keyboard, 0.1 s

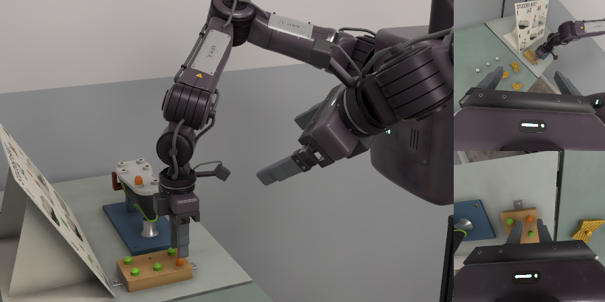R -95 591 1134, -1 100 0, 38 0 -93, 32. L 78 279 815, -60 55 59, 47 -36 81, 110. Base. Camera 656, 0 33 94, 100 1 0

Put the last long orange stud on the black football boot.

R> d1 q1
